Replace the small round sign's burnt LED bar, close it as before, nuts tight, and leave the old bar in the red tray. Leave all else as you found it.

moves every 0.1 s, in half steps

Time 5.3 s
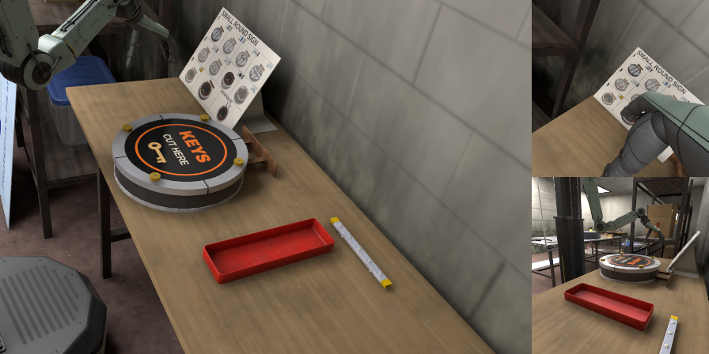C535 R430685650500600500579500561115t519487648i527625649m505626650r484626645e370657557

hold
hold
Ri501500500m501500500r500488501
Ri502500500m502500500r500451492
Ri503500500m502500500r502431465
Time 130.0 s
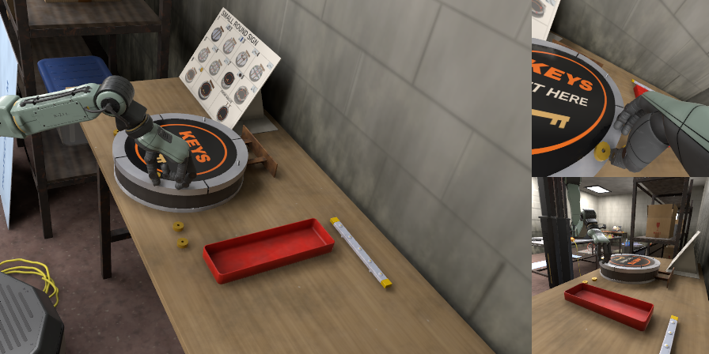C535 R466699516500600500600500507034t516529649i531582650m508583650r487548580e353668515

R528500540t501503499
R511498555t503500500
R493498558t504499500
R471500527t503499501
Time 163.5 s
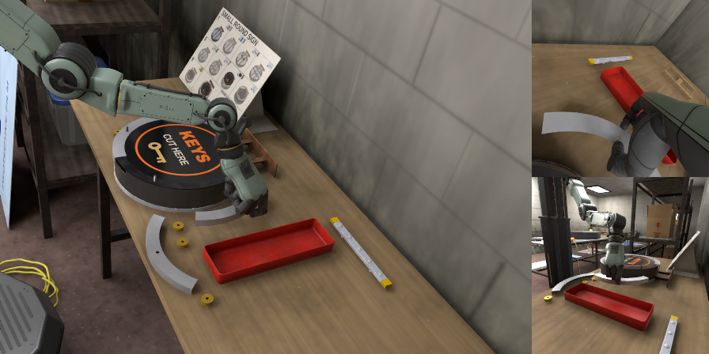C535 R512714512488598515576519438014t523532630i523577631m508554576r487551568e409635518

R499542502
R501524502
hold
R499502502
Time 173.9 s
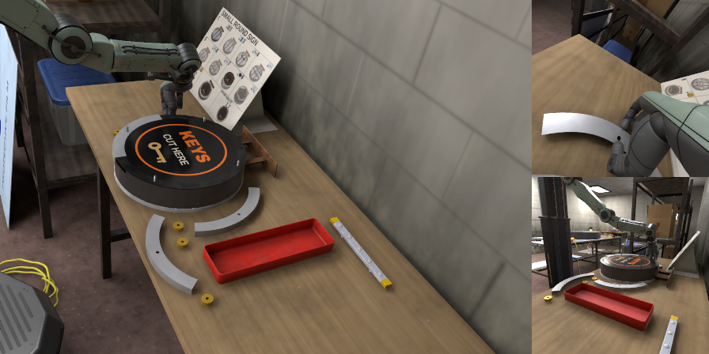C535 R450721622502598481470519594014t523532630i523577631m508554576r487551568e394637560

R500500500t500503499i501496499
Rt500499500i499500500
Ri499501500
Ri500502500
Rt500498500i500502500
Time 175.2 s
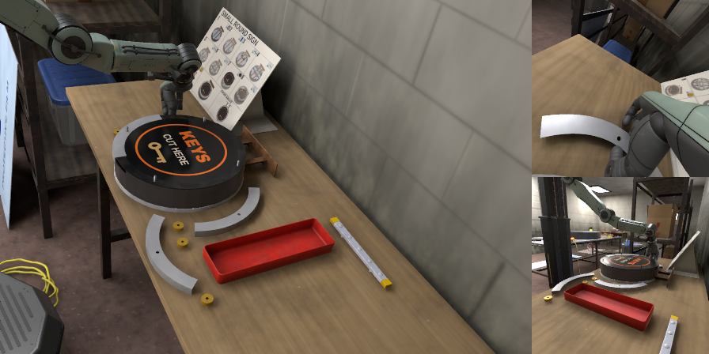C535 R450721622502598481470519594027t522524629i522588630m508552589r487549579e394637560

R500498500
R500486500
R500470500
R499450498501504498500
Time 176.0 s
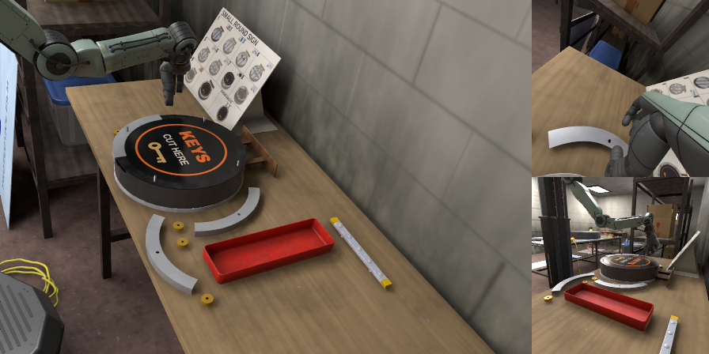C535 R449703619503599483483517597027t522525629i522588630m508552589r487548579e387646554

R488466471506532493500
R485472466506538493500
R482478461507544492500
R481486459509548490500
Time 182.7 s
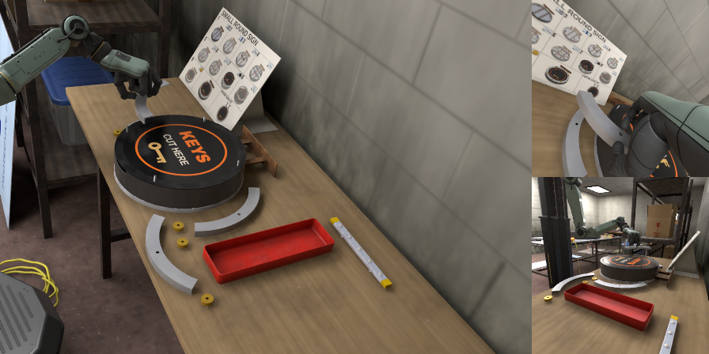C535 R434692601528596500596472502015t523532629i523578631m508554575r486551567e339670528

R523512597503472503500
R523512597503472503500
R523512597504472501500
R523512597504472501500
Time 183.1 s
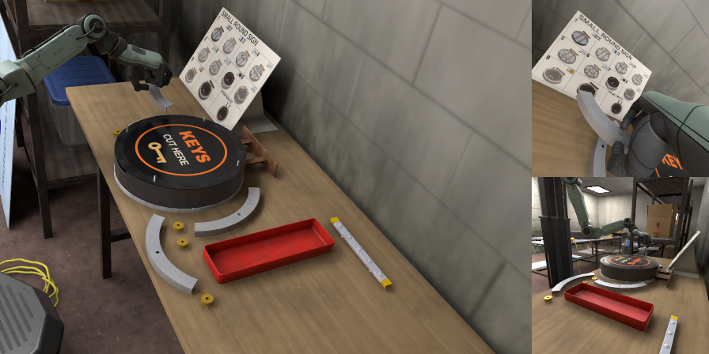C535 R440695623525597506594474522015t523532629i523578631m508554575r486551567e347667539

R521512596502472501500
R523512597502472501500
R523514597504472501500
R522524592503472503500
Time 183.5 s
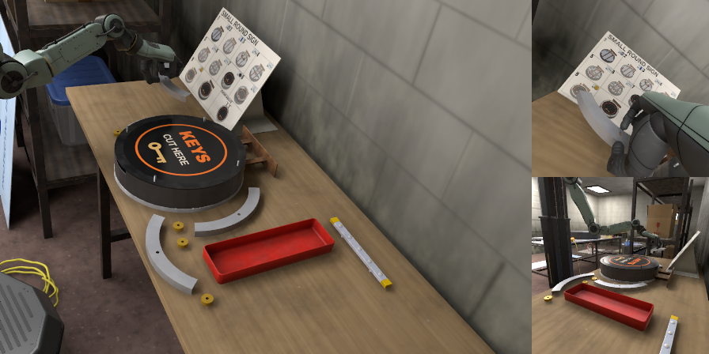C535 R445698644522597511588475541015t523532629i523578631m508554575r486551567e356662551

R520538585503474503500
R516560563504482501500
R509578538504488501500
R504580516
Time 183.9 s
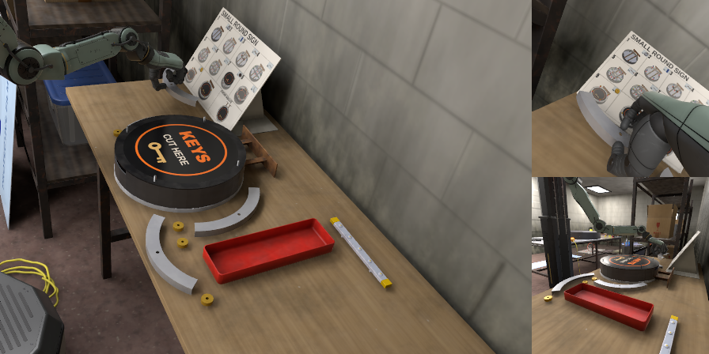C535 R447712657519597515582476552015t523532629i523578631m508554575r486551567e363656560

R499568502502498499500
R499546498
R499528498
hold
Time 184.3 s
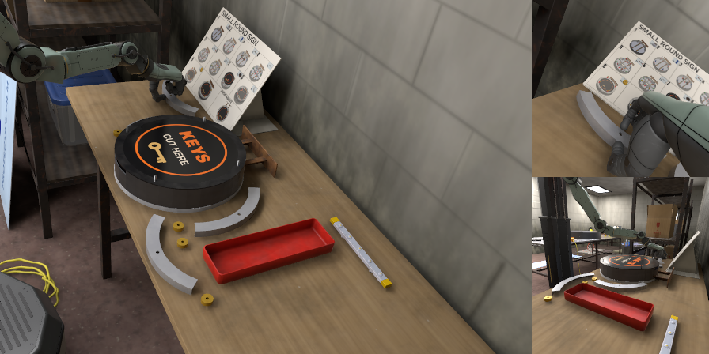C535 R447721657520597515582475552015t523532629i523578631m508554575r486551567e364655561

R500504500
hold
hold
Rt500508497i502491497
Rt500503499i501497499
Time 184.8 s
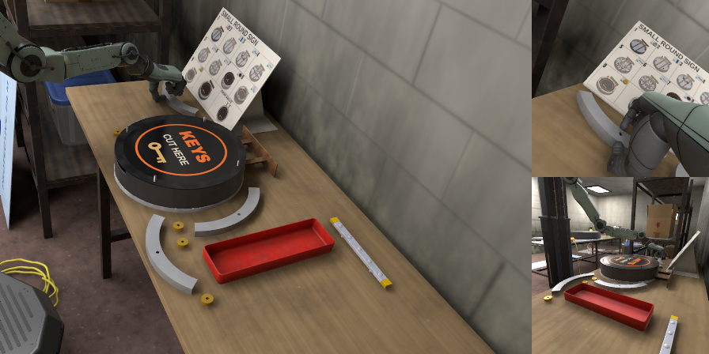C535 R447721657520597516582475552015t523532629i523578631m508554575r486551567e364655561

Rt500499500i500501500
hold
Rt500498500i499502500
Rm500500501r500500501
Rt500496500i499505500m500499506r500498506
Rt500493499i499508499m500499507r501497508
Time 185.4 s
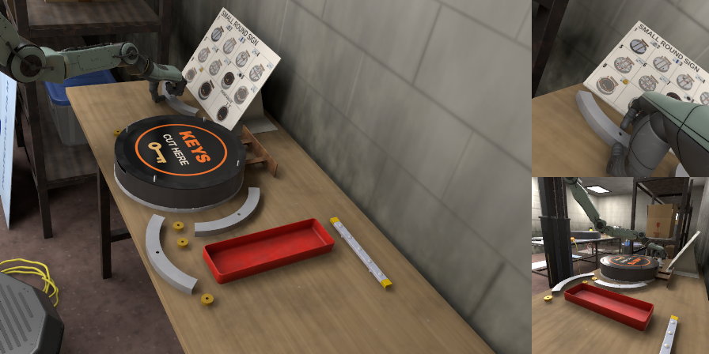C535 R447721657520597516582475552019t522529629i523581631m508554577r486551569e364655561

Rt500495499m500500507r501497508
Rm500500507r500499506
Rm500499506r500500504
Rm500499504
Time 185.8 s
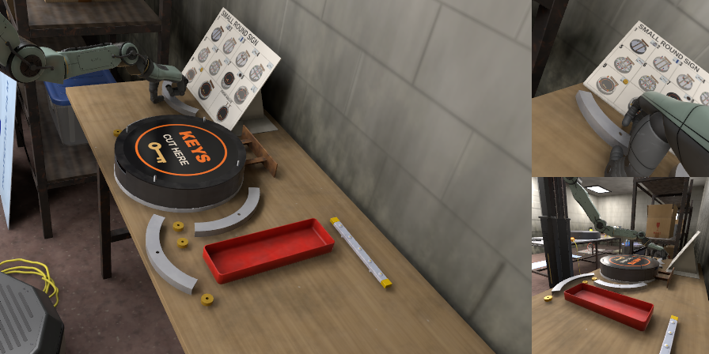C535 R447721657520597516582475552027t522524628i522588630m508553587r486548578e364655561

R500496500m500500502
R500482500r500500501
R501464498
R500434500
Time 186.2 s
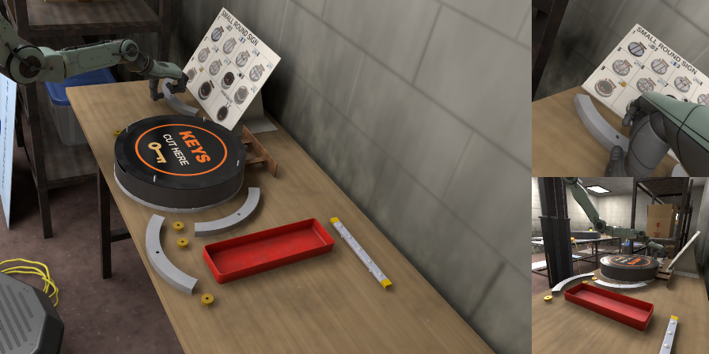C535 R447717657520597516582475552027t522524628i522588630m508553589r487548580e363655560

R500408500
R499394502
R500398500
R500418500
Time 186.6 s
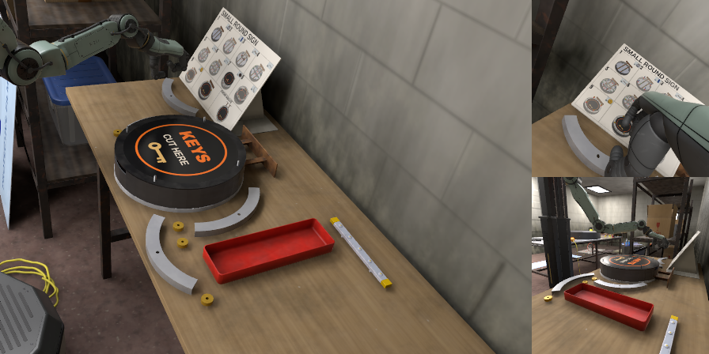C535 R447696657520597516582475551027t522524628i522588630m508553589r487548580e363656559

R502444501
R501470502
hold
hold
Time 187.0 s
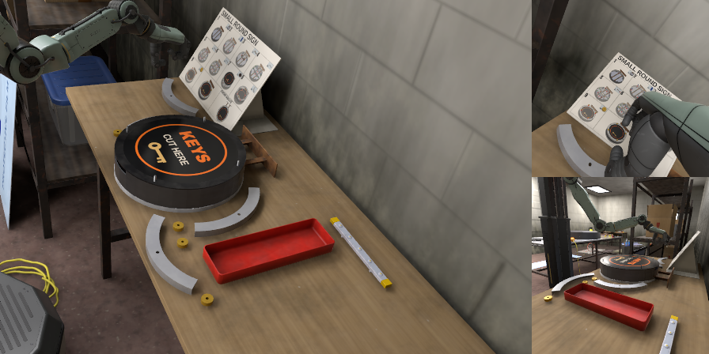C535 R447688657520597516582475552027t522524628i522588630m508553589r487548580e363655560

R500500500
hold
Rt500498505i500504507m500500506r500500501
Rt500489515i500516516m499502524r500499515
Rt500475519i502529518m497526549r499509544
Rt500469512i505530509m497564550r497553561
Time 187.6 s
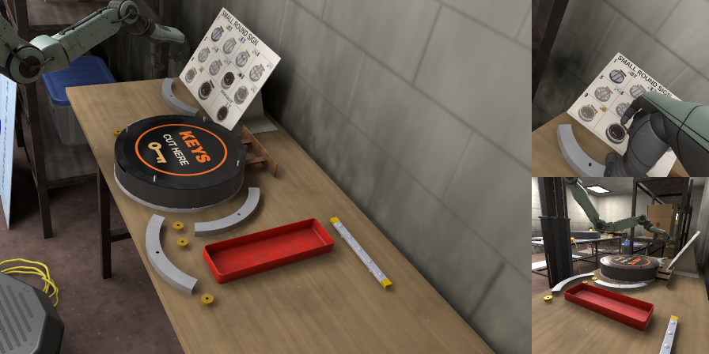C535 R447688657520597516582475552052t522511644i522608648m507557619r486547601e363655560

Rt499477504i505517502m499566531r498572545
Rt497489500i503506499m500539509
Rt498496499m500516500r500530500
Rm500506499r500513498
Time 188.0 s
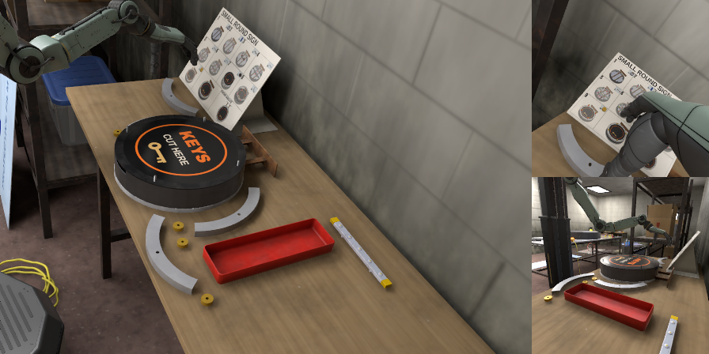C535 R447688657520597516582475552115t520488648i527622650m505622651r484619647e363655560

Rr500507499
B497500495
B493500486
B487500475
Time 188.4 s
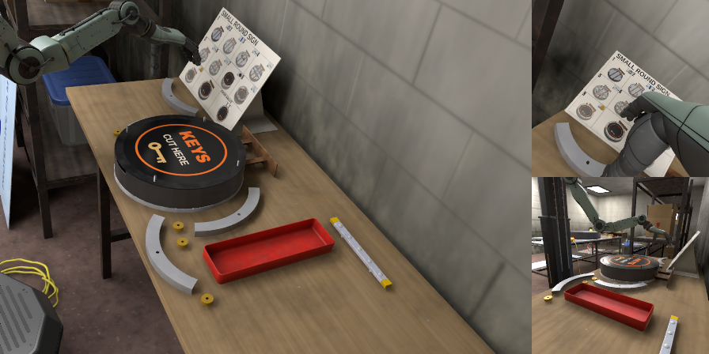C535 R449689654520597515583475550115t520487648i527622650m505626650r484627645e363655559

R499496496 B482501466
R500496494 B478501457
R501498496 B475501451
B471501446
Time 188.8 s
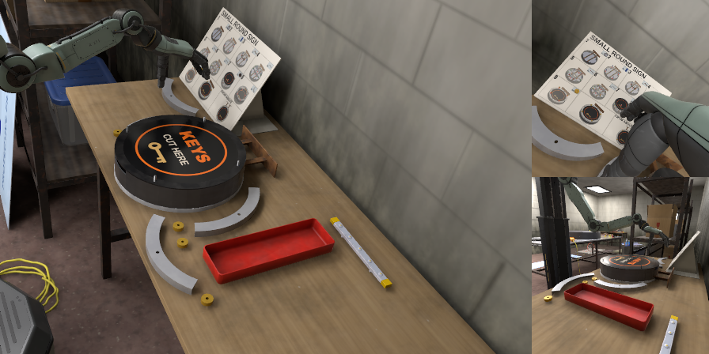C535 R459688630521597513589475539115t520487648i527622650m505626650r484627645e362655547

R500500500 B469502440
R498498498 B468502437
R500498496 B467502437
B467502438
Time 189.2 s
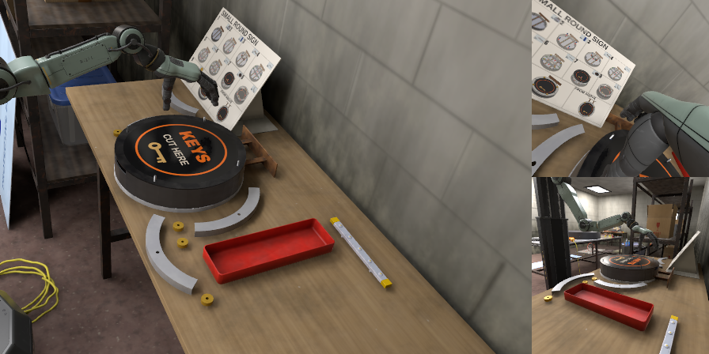C535 R469688593523597508594475522115t520487648i527622650m505626650r484627645e357655530

B468502439
B470502444
B473502449
R500500502 B477501456
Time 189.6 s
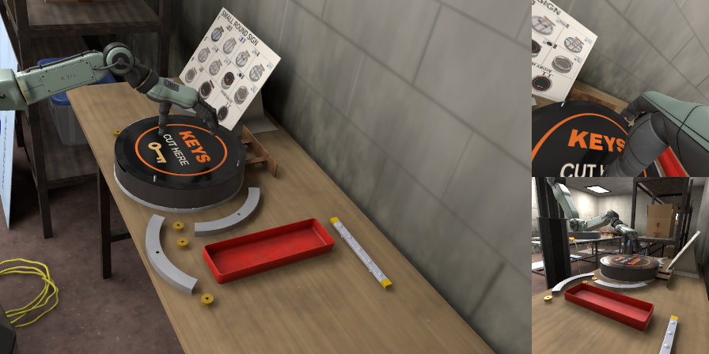C535 R471688557525597504597475505115t520487648i527622650m505626650r484627645e350655514

B481501464
R501502504 B485501472
B490501480
R501502502 B495500491
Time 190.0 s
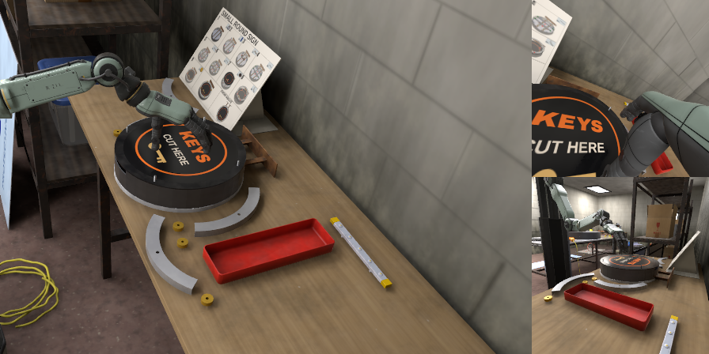C535 R469688539525597502597475496115t520487648i527622650m505626650r484627645e345655507

R501502504 B502500492
B510500483
R504502499 B518500468
B525499456
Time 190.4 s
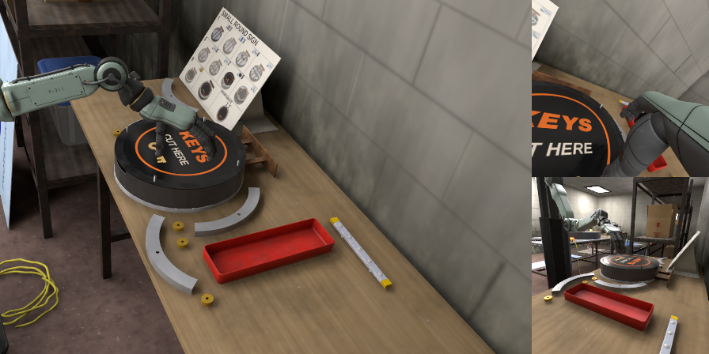C535 R474688531525597500596475492115t520487648i527621650m505626650r484627645e349655504

B529499447
R502502495 B532499443
R499500498 B531499444
B528499449
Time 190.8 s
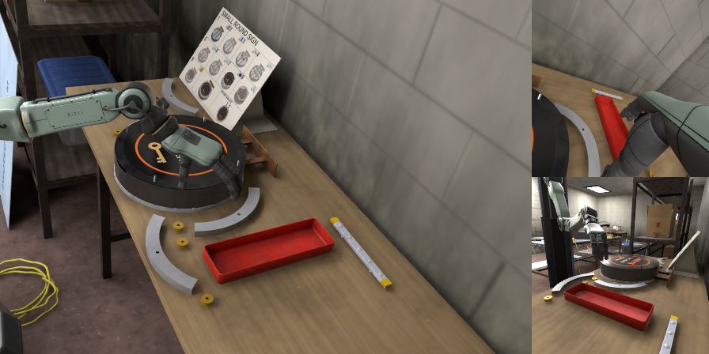C535 R492688497525597497594475476115t520487648i527622650m505626650r484627645e364655492

B523499458
B517499470
R497496502 B509500485
R497496507
